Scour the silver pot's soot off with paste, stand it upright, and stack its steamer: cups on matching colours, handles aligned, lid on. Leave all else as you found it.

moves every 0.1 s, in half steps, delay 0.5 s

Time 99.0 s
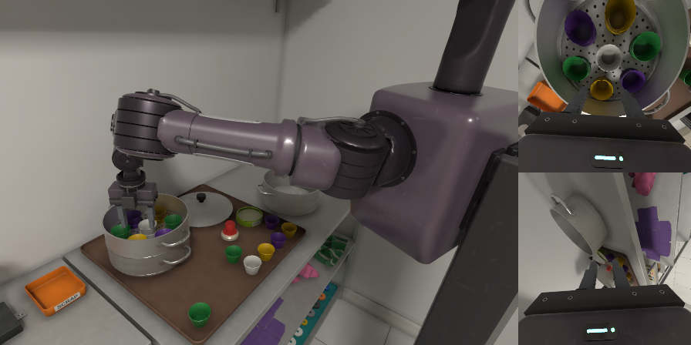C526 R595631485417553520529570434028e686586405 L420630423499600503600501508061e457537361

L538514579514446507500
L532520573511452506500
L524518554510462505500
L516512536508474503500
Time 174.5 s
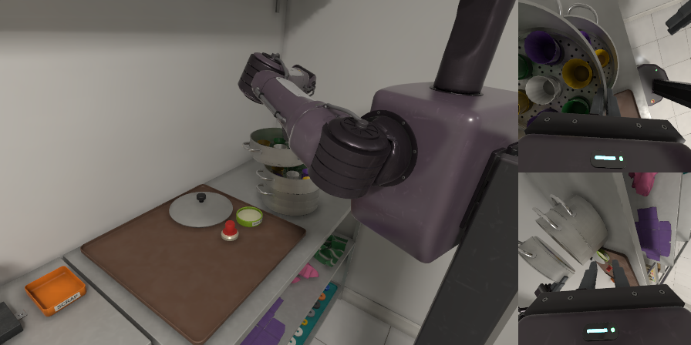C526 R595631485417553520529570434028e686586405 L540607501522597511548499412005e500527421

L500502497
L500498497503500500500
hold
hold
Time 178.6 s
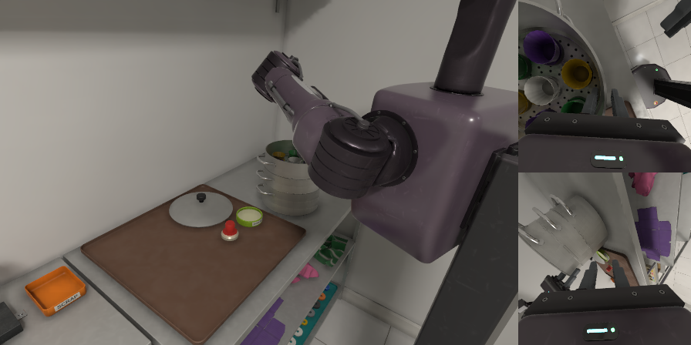C526 R595631485417553520529570434028e686586405 L552621499523597511542500409024e508524424

L500372497
L500370497
L499370496
L499370496
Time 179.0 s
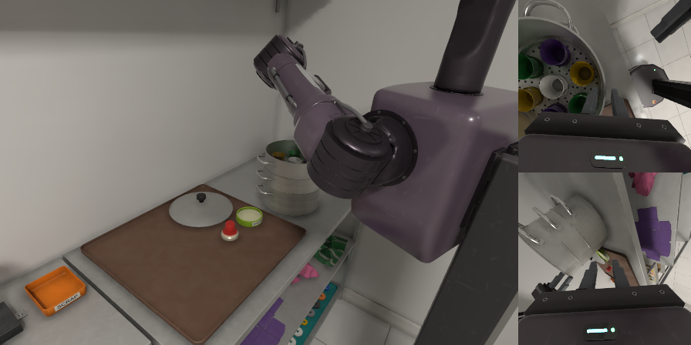C526 R595631485417553520529570434028e686586405 L552606498524597511542500409024e508515420

L499374496
L496390496
L491412492500500500508
L479448489
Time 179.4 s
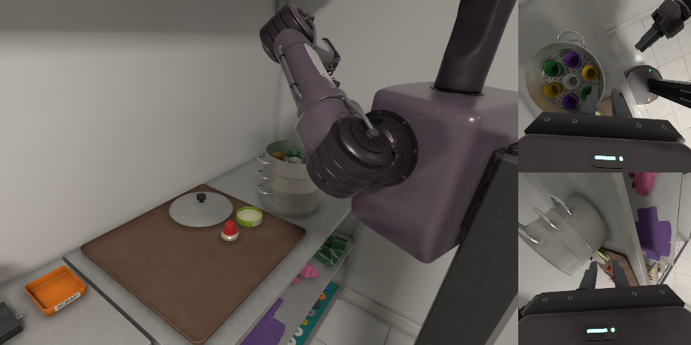C526 R595631485417553520529570434028e686586405 L552581498524597512542501409024e510504416

L467484484500500500523
L453526480
L443558478499500499538
L436584473
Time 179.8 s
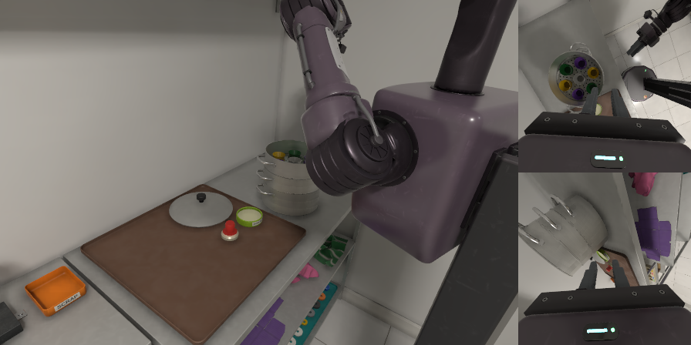C526 R595631485417553520529570434028e686586405 L551555498523597511542501409024e519494410

L432598472500500500518
L428600470
L427598468
L430590469
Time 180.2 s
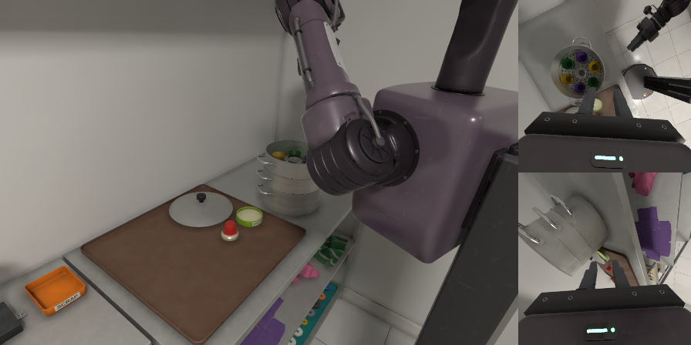C526 R595631485417553520529570434028e686586405 L541557495524597511542500409047e512492406

L438576472
L453554477
L470536484
L485516492
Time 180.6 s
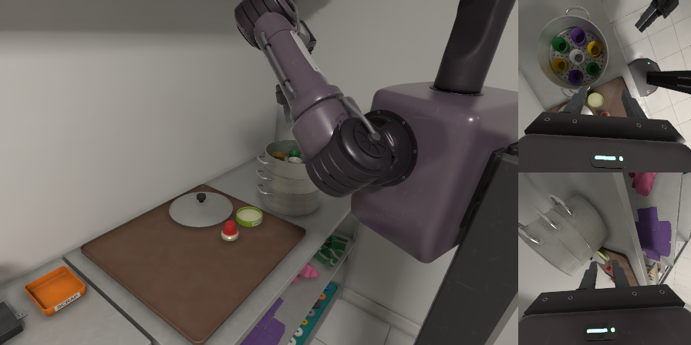C526 R595631485417553520529570434028e686586405 L528576490524596511542500409065e499497404

hold
hold
L499498496
hold
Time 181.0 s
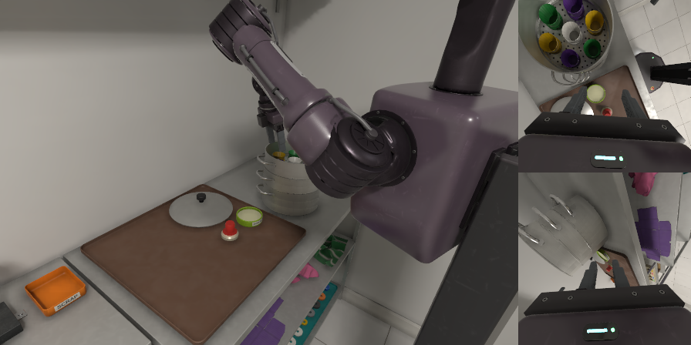C526 R595631485417553520529570434028e686586405 L515592484524596511542500409065e488503401

B502494490
B505485474
B508477462
B508476461
B506483472
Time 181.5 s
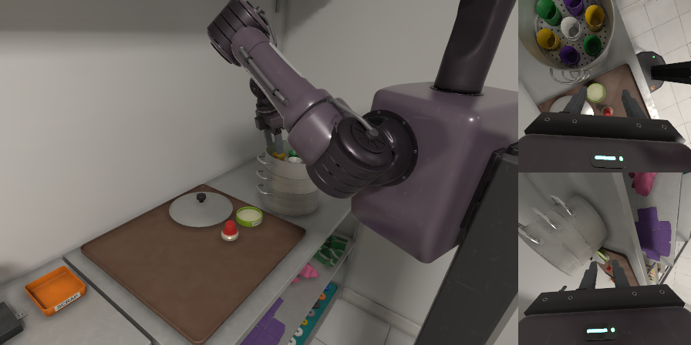C526 R595631485417553520529570434028e686586405 L515593484524597511542500409065e487504401

hold
hold
hold
hold
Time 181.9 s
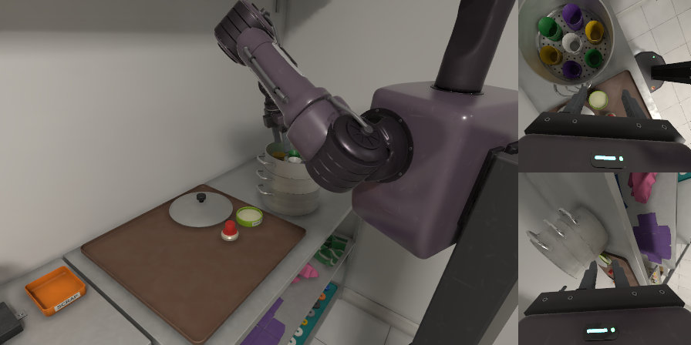C526 R605630488419553525525570433028e691586403 L524593492525596510536500407065e493504413

hold
hold
hold
hold
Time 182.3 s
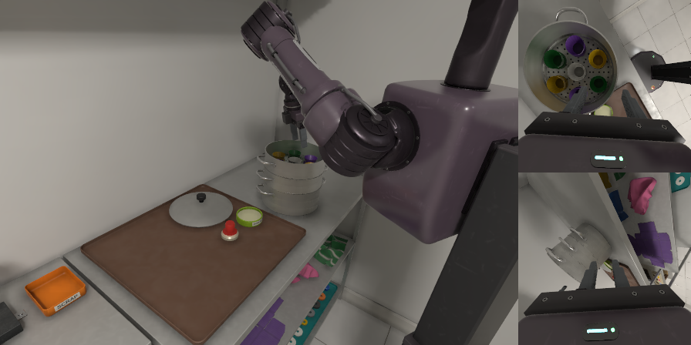C526 R616631493420553529521570431028e696586401 L536593501524597508531500405065e497504420

hold
L493498493
L492502497500498500500
R503500500 L480510499500494500500
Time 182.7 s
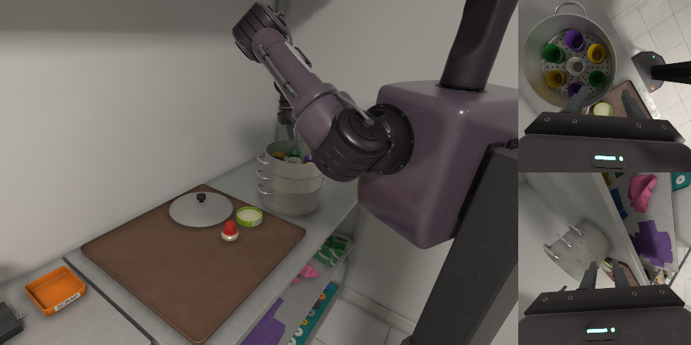C526 R614631492420553529521570431028e695586401 L534593500525597508531500405065e498504421

L460520498501486499497
L434532494501478499500
L410542492503472497500
L396550491503470497500e443548478
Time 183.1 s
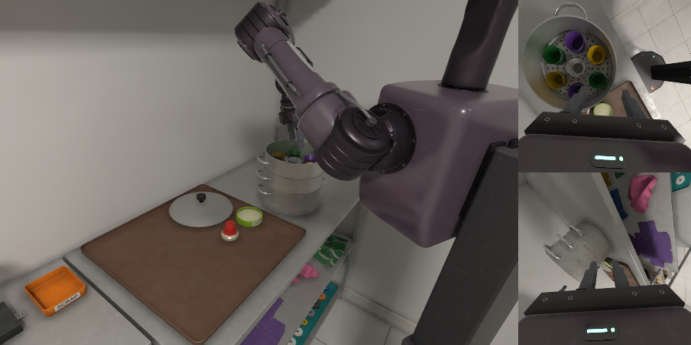C526 R614631491420553529521570432028e696586401 L534593500525596508532500405065e498504421

L391556492503468497495e446556478
L393558493503466497500e450560477
L394560495503466497500e459560480
L396562493501468499500
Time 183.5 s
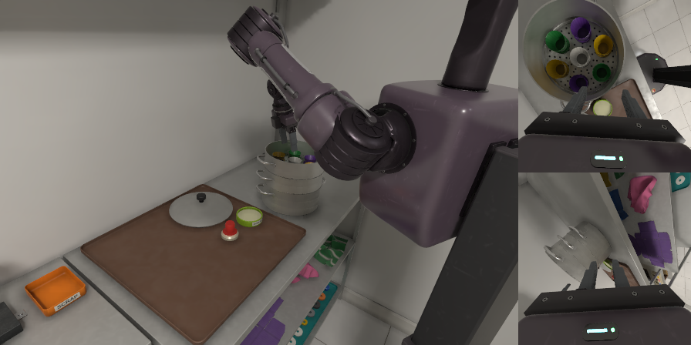C526 R615631492420553529521570431028e696586402 L526598500524596511541500409062e493507419

L396564493501468499500e474556486
L397564492504468499500e478558487
L397568492504470499500e484554490
L398568494503470497500
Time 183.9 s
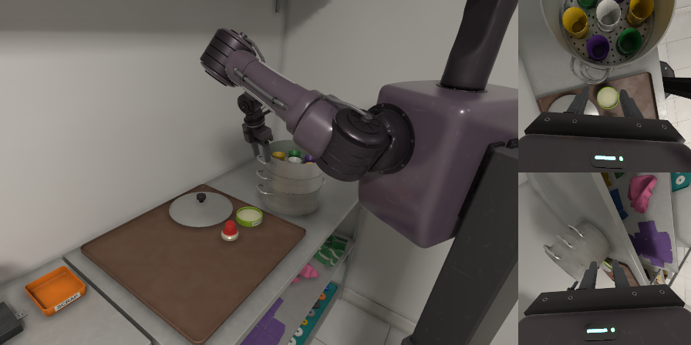C526 R615631492420553529521570431028e696586401 L499612498523595520565500424057e478521411

L404566494501472499500
L415560495503476500500
L435550496503480500500
L456534496501486499500
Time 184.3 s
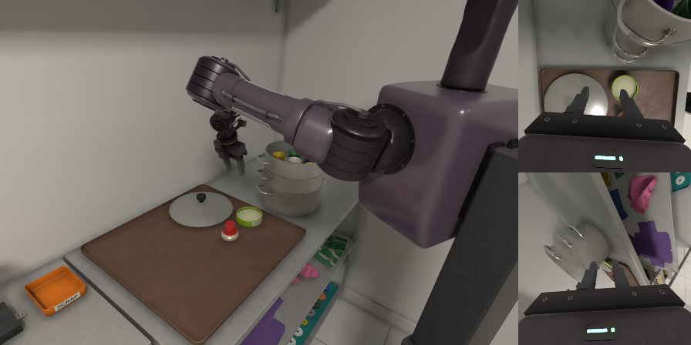C526 R615631492420553529521570431028e696586401 L476627497518595526581500442057e473533408

L473518497500492500500
L489506496501496501500
hold
hold
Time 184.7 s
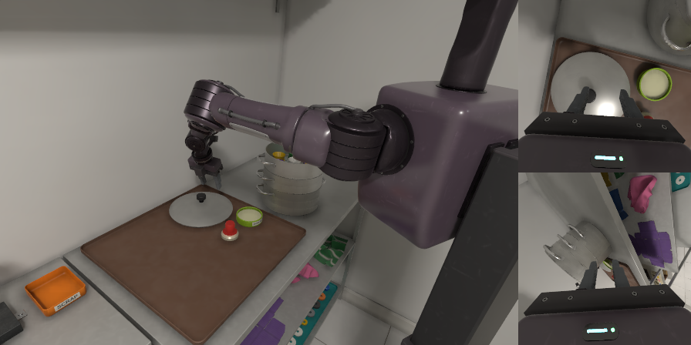C526 R615631492420553529521570431028e696586401 L457640496515594530590500457057e473542409

hold
hold
hold
L503498500
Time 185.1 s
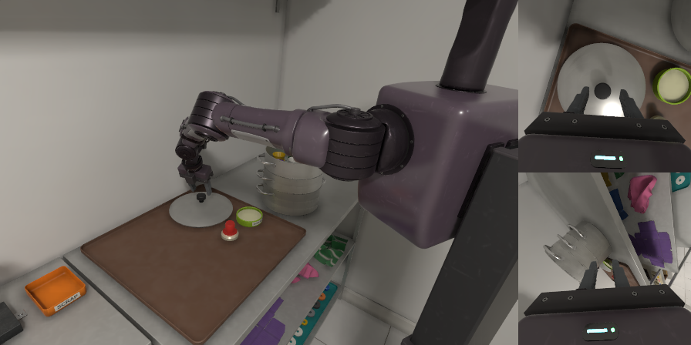C526 R615631492420553529521570431028e696586401 L451645496513594532593500464057e474546410

hold
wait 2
L500508506500500500497
L499516511
L502526509
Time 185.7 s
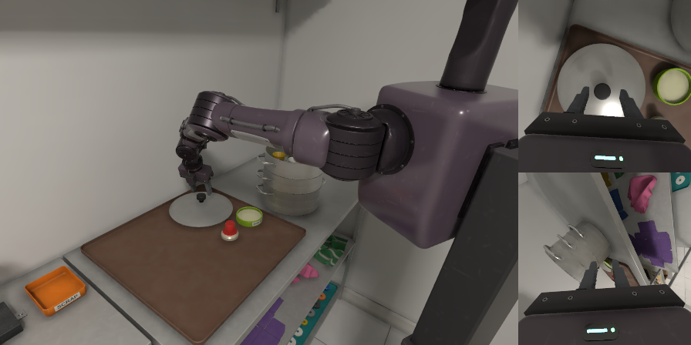C526 R615631492420553529521570431028e696586401 L451645496512594532593500464057e474546411

L500532503
L500532497500500500494
L502522496500500500460
L502510496500500500460
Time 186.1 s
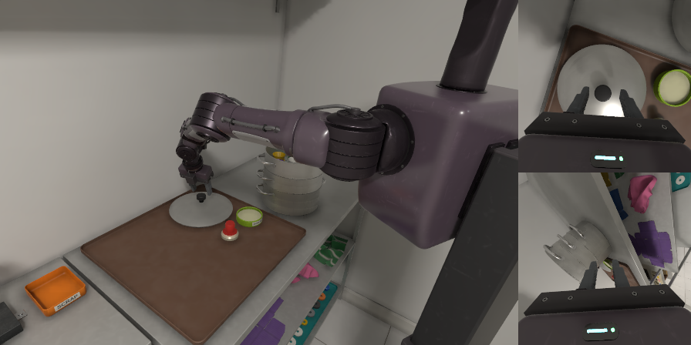C526 R615631492420553529521570432028e696586401 L451646497513594532593500464057e475547412

L503502497501500501464
hold
L500498497500500500500
L500484497
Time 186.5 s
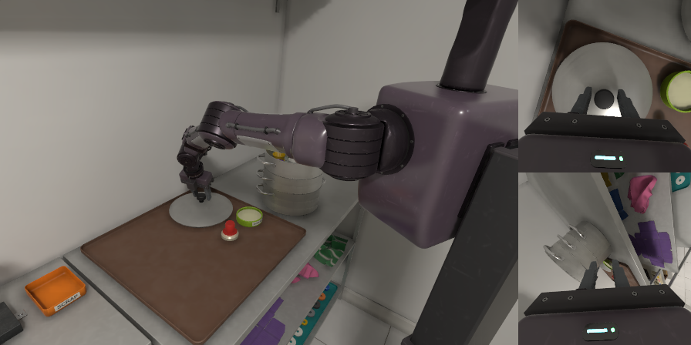C526 R615631492420553529521570431028e696586401 L451653498513594532593499464041e478553415

L500462497
R500498497 L501432499
L502410496
L502392496
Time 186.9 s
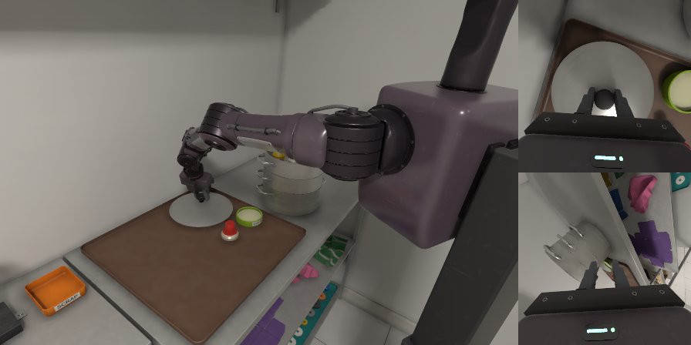C526 R615631492420553529521570431028e696586401 L451654498512594532593500464035e479554416

L503384497
L510382499
L517382501
L529386506
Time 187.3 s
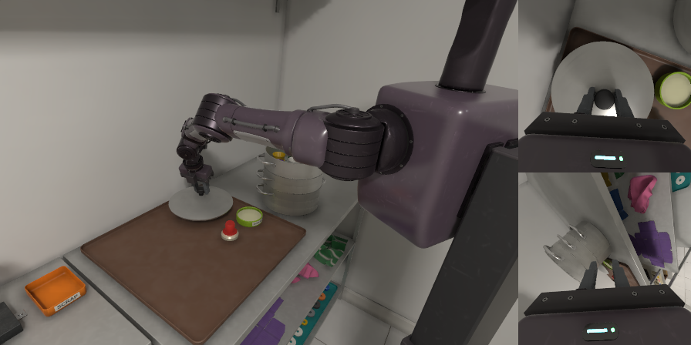C526 R614631492420553529521570431028e696586401 L451644499512594532593500464035e476548413

L545392508
L564404513
L581416519
L595434523
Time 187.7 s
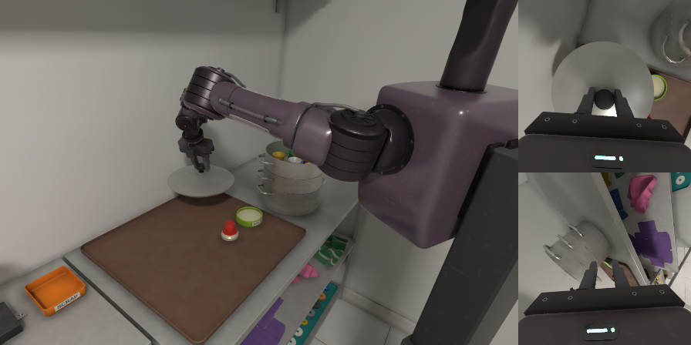C526 R615631492420553529521570431028e696586401 L452619498512594532593500464035e473534408

L603452523
L610470525
L612482527
L613490526
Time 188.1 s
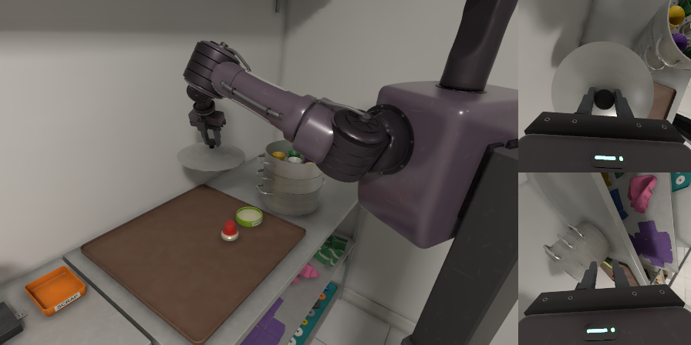C526 R615631492420553529521570431028e696586401 L465594502512594532593500464035e476519406

L613494526
L613494526
L610494525
L602496522
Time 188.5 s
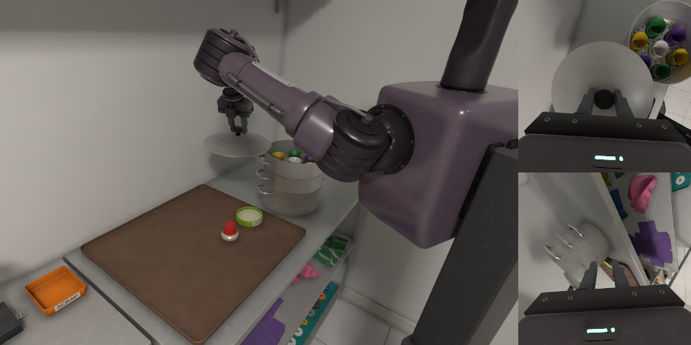C526 R615631492420553529521570431028e696586401 L489587509512594532593500464035e480516411

L587502520
L562516512e536504532
L541528507
L520530501
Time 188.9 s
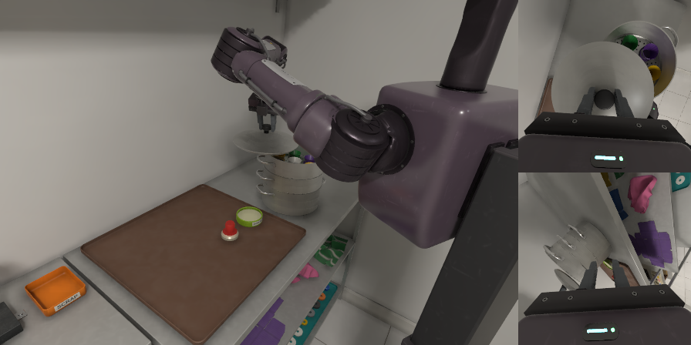C526 R615631492420553529521570431028e696586401 L511586515512594532593500464035e486515417

L504528496
L499516496
L499504496
hold
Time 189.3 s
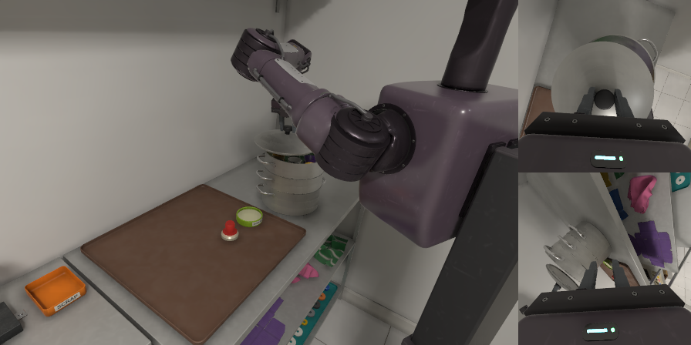C526 R615631492420553529521570431028e696586401 L529589519512594532593500464035e495515426

hold
hold
hold
hold
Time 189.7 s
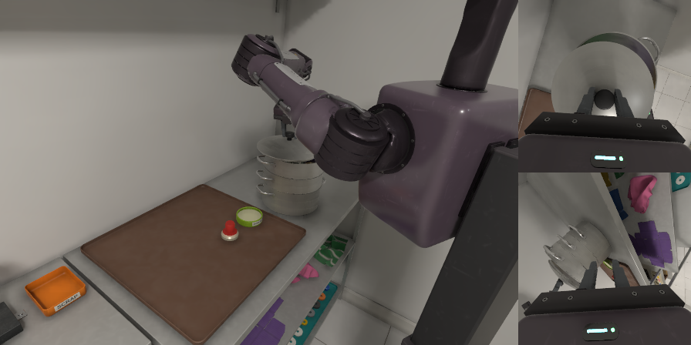C526 R615631492420553529521570431028e696586401 L530594520513594532593500464035e496518427

hold
L498498494
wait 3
L509498510498500504500
L520500522497500505500
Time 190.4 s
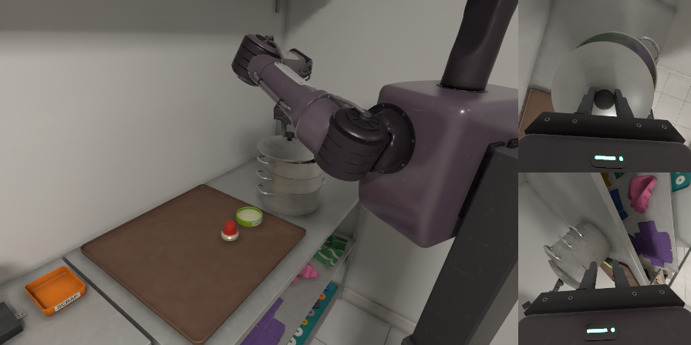C526 R615631492420553529521570431028e696586401 L531594520513594532593500464035e496518427

L528506523497500505500
L529508517497500505500
L522508510
L512508505
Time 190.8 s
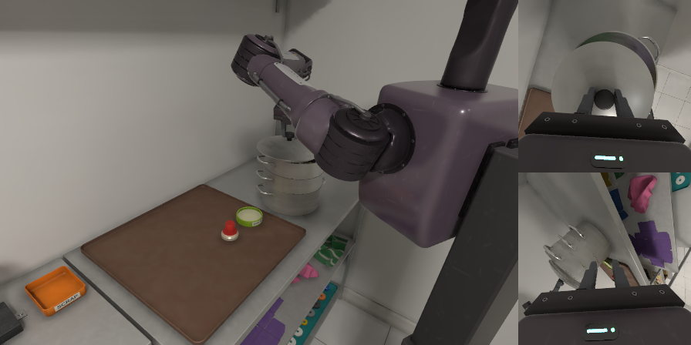C526 R615631492420553529521570431028e696586401 L530594520512594532593500464035e495518427

L508506503
L507504502
L508502501
L508502501
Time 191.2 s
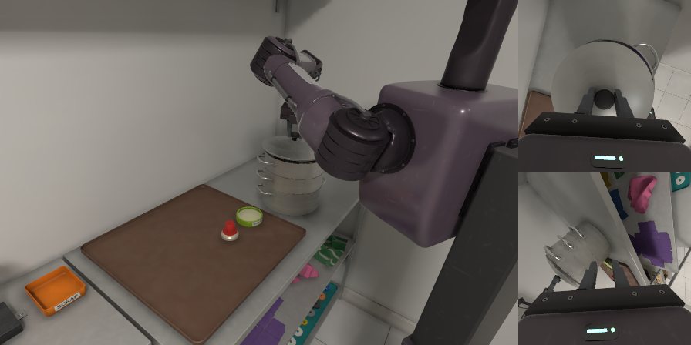C526 R615631492420553529521570431028e696586401 L537597526508595529593503464035e507520434

L501504499503500497500
L495504494503500495500
L493504493503500495500
L495504494503500495500
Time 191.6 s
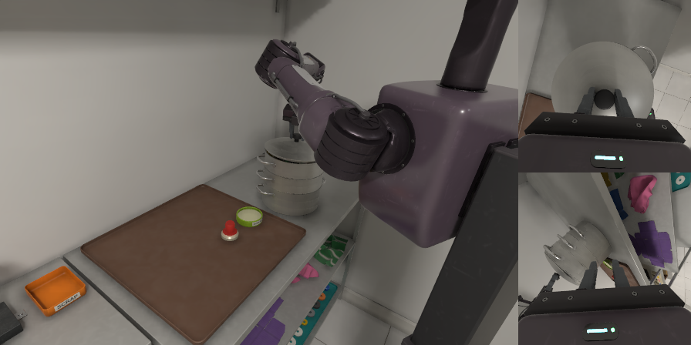C526 R615631492420553529521570431028e696586401 L539598527508595529593503464035e509521436

L498502494
hold
hold
hold
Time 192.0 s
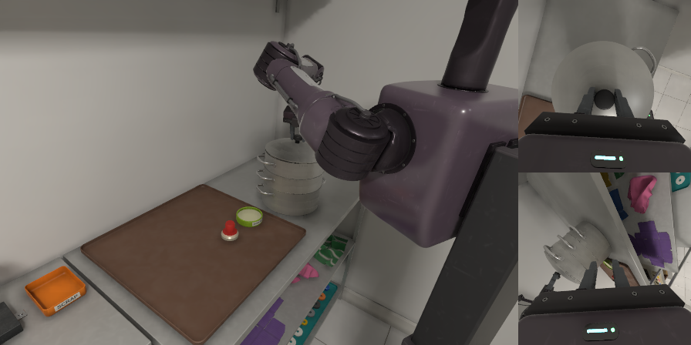C526 R615631492420553529521570431028e696586401 L539600527511595531593501464035e507522435

L499500496500500500525
hold
hold
hold
hold
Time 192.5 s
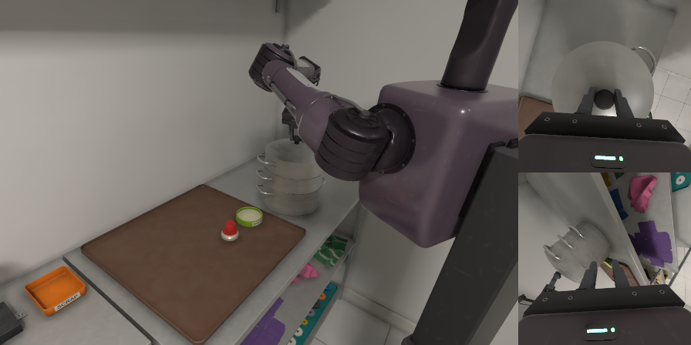C526 R615631492420553529521570431028e696586401 L539600527513594532593500464035e505522434

hold
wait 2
L499494496
L497478497
L497458497
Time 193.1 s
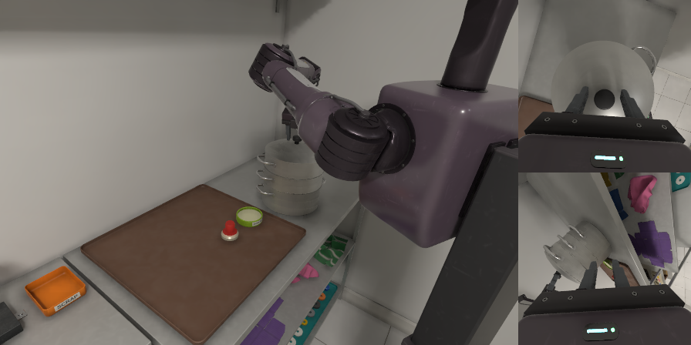C526 R615631492420553529521570431028e696586401 L539600527513594531593500464060e505523434

L500434497
L499418496
L492426491
L481448485
L458474473
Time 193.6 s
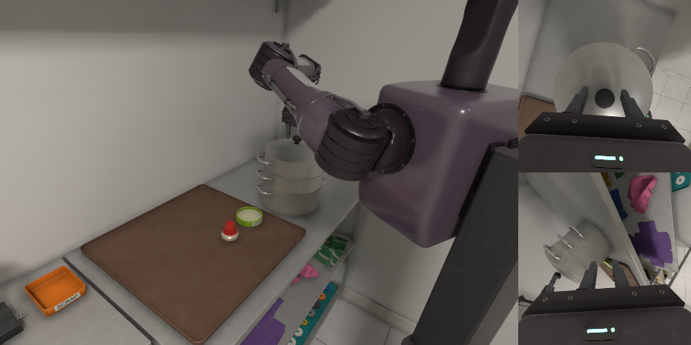C526 R615631492420553529521570431028e696586401 L539597527513594532593500464060e505522434

L433496460
L408510447
L396514440
L403516441
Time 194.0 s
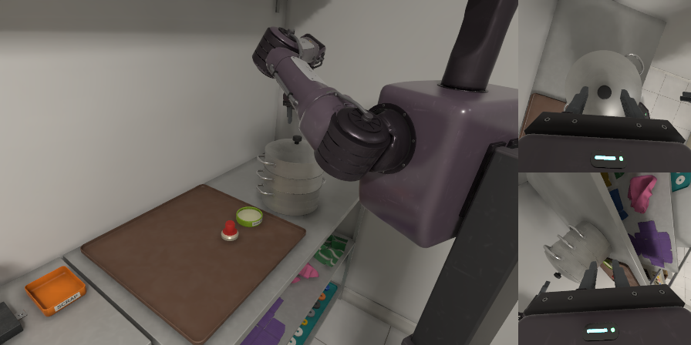C526 R615631492420553529521570431028e696586401 L538582526512594532593500464060e507514432

L418516450
L441514464
L463510476e482498476
L481504487e494496490
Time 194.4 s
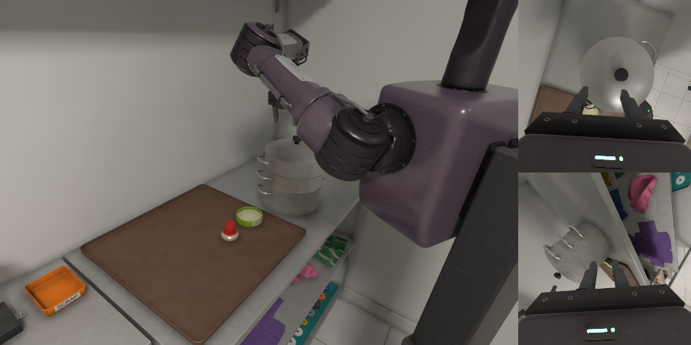C526 R615631492420553529521570431028e696586401 L522582517512594532593500464060e495513424

hold
hold
hold
hold
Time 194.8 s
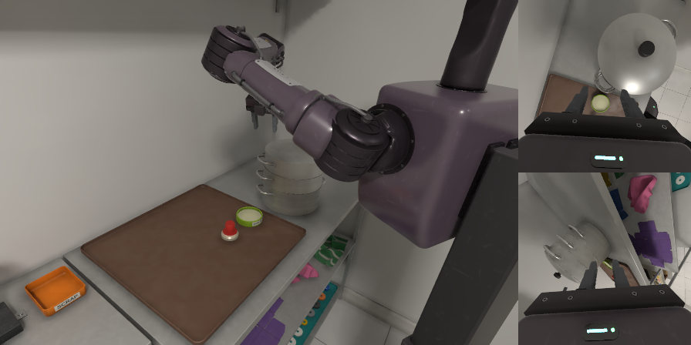C526 R615631492420553529521570431028e696586401 L505585508513594532593500464060e482515413

hold
hold
hold
hold
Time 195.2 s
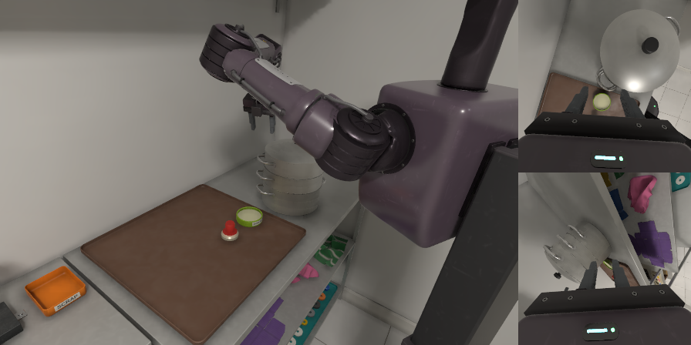C526 R615631492420553529521570431028e696586402 L504585507513594532593500464060e481514411

hold
hold
hold
hold
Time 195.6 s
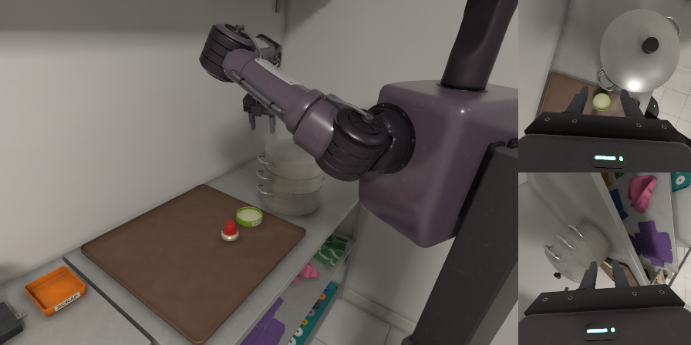C526 R615631492420553529521570431028e696586402 L504585507512594532593500464060e481514411

hold
hold
hold
hold
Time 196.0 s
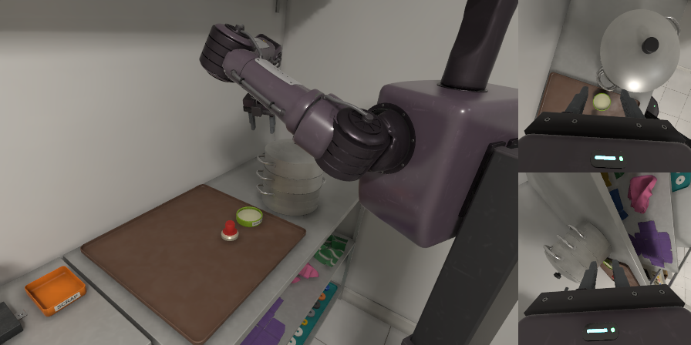C526 R615631492420553529521570431028e696586402 L504585507512594532593500464060e481514411

done
